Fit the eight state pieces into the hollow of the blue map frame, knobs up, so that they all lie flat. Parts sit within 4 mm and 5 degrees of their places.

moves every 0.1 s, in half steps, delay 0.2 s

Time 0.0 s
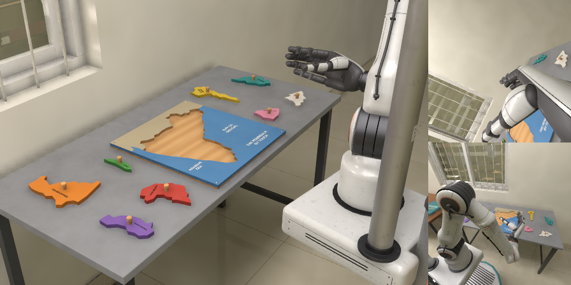C529 R562637624402484488487506599136t521485675i530648677m506649678r482650673l460647646e608562551

hold
R500500498 B502496500
B507486500
R500500502 B515473500
B521461500
B526452500
B527449500
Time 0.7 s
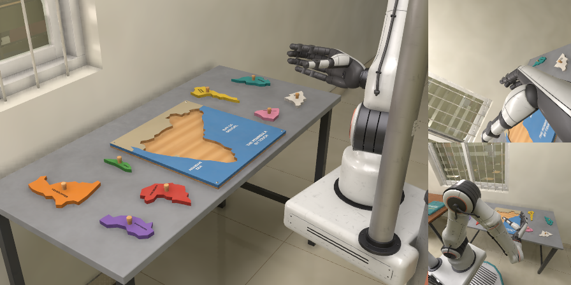C529 R566637638402484489488506599136t521484675i530648677m506649678r482650673l460647646e611562562

B526450500
B523456500
B519464501
B513477501
B506490500
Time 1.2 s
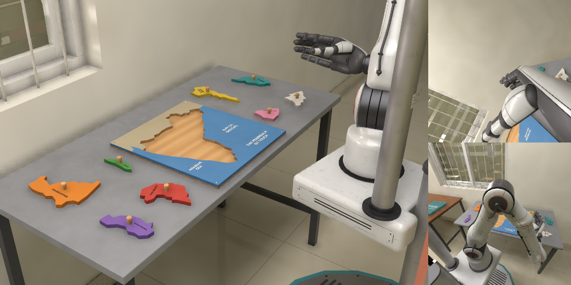C529 R574637663402484488487506599136t521484675i530648677m506649678r482650673l460647646e620562589

hold
hold
hold
hold
hold
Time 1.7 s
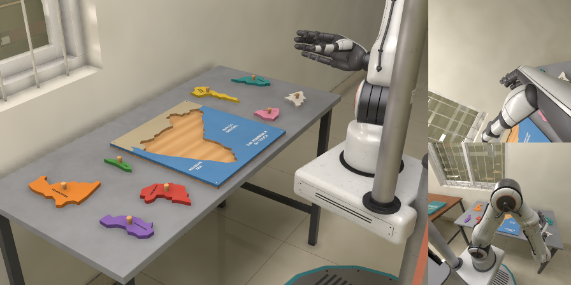C529 R574637665402484488487506599136t521484675i530648677m506649678r482650673l460647646e620562592

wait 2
Ri499500500m500493500r500499500
Ri496500500m500459494r500474501l501492504
Ri493500500m501425465r501432485l504456509
Ri493500499m503429440r503413443l509416484
Rm504460439r503441428l509421443
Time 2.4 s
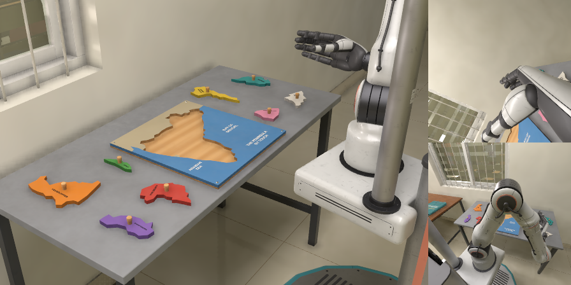C529 R575637665402484488487506599129t521485675i527648677m505621675r482632674l461641649e621562592

Rm502488464r502479442l506460435
Rl501495461
Rm500499496l500502486
Rt500502500i500499500r501500497l501500494
R500500502498496500500t500507501i500494500
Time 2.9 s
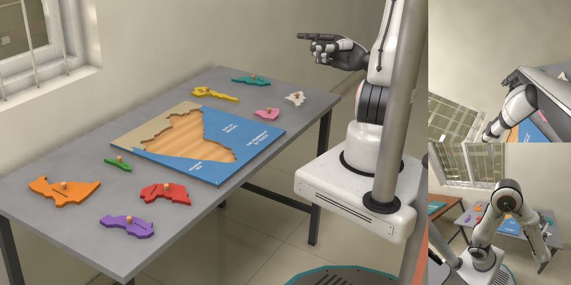C529 R575637665402484488487506599097t521484675i522643678m509562607r485557596l469556590e621562592

R499500506492490497500t500512501i500491500r500500499
R499500514485482492500t500515501i500492499
R500502520479474486500t500513500i500491499
R499508526472470479500t500512500i500489500
R499510530469470473500t500512500i500488500
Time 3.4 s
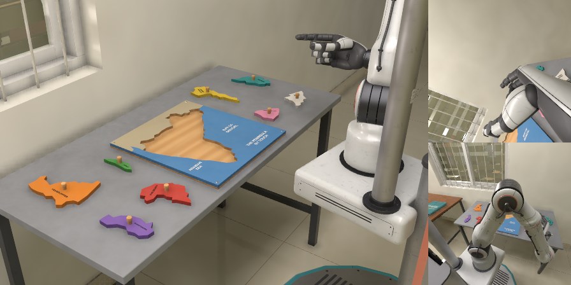C529 R574637667403486479477515596076t522499677i522632678m509562606r486557594l470555585e621562593

R499514532465472466500t500512500i500488500
R501518532464476462500t500511500i500489495
R501522530466484458500t500509497i500488488
R499524528468490456500t500509491i502488480
R499528528469494452500t501510483i502489484
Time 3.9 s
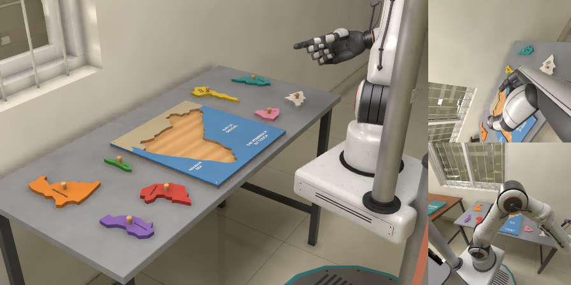C529 R575642674410502457465553577048t522517676i522612675m509562606r486557594l470555585e619564598

R499530528471498451500t500507486i501490491
R499530528475504449500t500503491i501491498
R499532528477508447500t501507494i501495500
R499534528479512448500t502512495i501496500
R497538528483514448500i500498500
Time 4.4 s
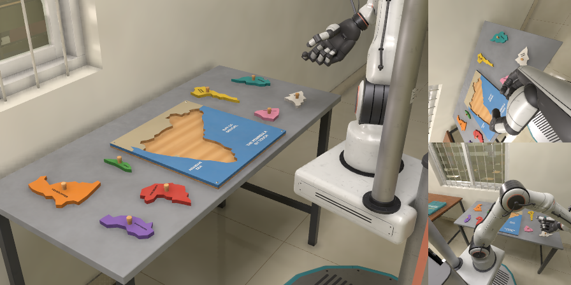C529 R576652682417528451494582557027t522530659i524594657m509562606r486557594l470555585e614565600

R497540528488516446500t500497501i500498499
R497542528492520447500t500502498i501492497m500500497r500501497l500501497
R497542530497522447500t500502499i500499500m500499500r500501500l501500500
R495544530502522446500t500505498i500497500m500500499l501500500
R495544530507524448500t500502500i499504501m500500502r500500502
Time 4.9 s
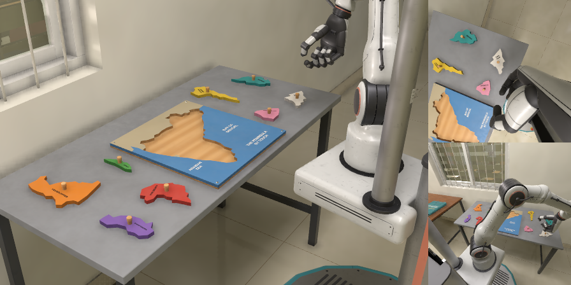C529 R577665691431559458543580543015t524538655i525588655m509562604r486557592l470556583e606566603

R495544528513524451500t500501501
R497544528519524452500
R497544530523524454500
R495544530528522459500
R497540530532520463500
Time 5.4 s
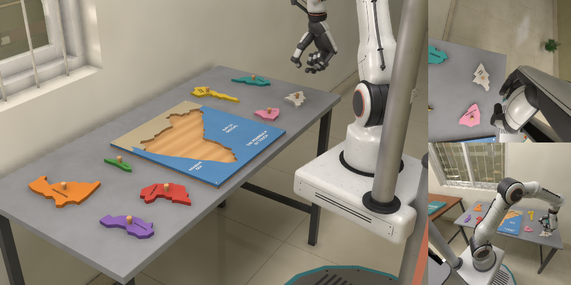C529 R577678702458589480582546535014t524542655i525592656m509562606r486557594l470556584e596568605

R497536530538516468500
R499536530539514474500
R499536526536512482500
R502540522533508487500
R500544518525506493500
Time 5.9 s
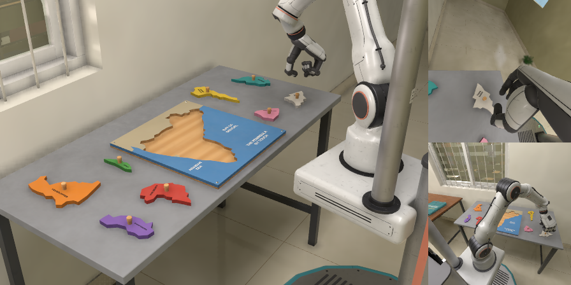C529 R578689715486597518596508528014t524542655i524592656m509562606r486557594l470556584e587571607

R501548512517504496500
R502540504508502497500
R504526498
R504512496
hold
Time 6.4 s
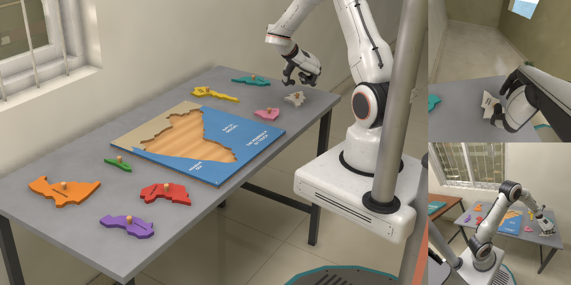C529 R578698720491594532597501526014t524542655i524592656m509562606r486557594l470556584e583576612

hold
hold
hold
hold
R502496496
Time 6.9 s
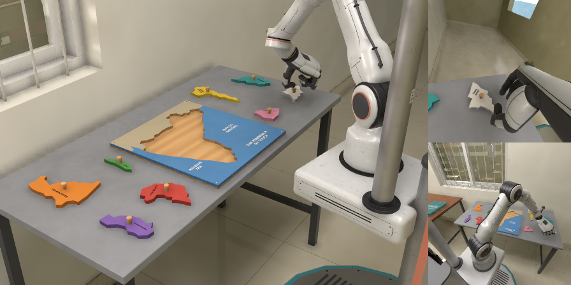C529 R578699720491594532597501526014t524542655i524592656m509562606r486557594l470556584e583576612

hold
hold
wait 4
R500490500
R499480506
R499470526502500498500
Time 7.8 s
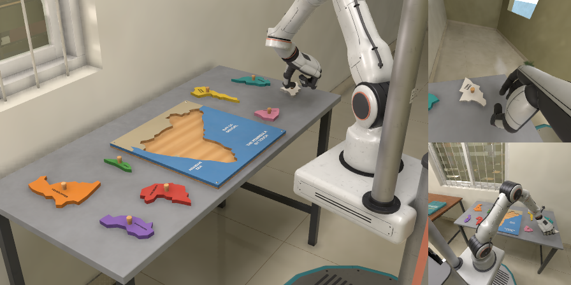C529 R578699719491594532597501526014t524542655i524592656m509562606r486557594l470556584e583575612

R497470548
R495480568
R494492580502500502500
R496512574
R497526564
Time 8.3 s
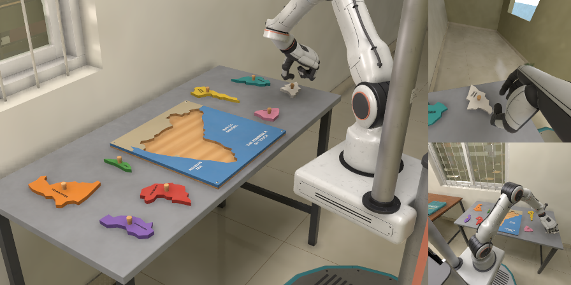C529 R577693731492594532597500526014t524542655i524592656m509562606r486557594l470556584e583581618

R498536542
R497536524504500500500
R499528510
R500516502
R500504500
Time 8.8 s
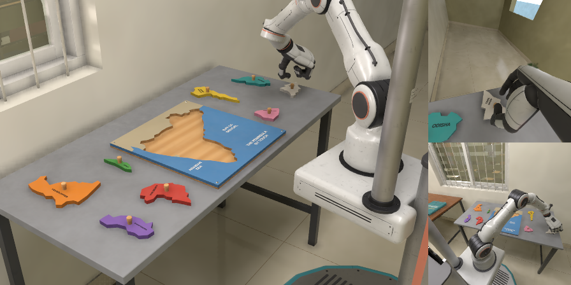C529 R576701745491594533597500526014t524542655i524592656m509562606r486557594l470556584e581592626

R500502498
hold
hold
hold
hold
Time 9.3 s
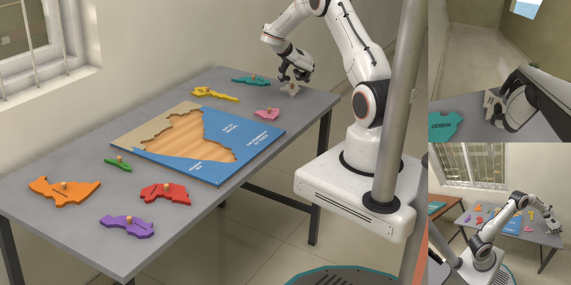C529 R576703745491594534597500526014t524542655i524592656m509562606r486557594l470556584e581592627

hold
R500510498
R498522498
R498528498500500498500
R500522498t500503500i500498501
R500518498t500506500i500496501
R500510498i500495500
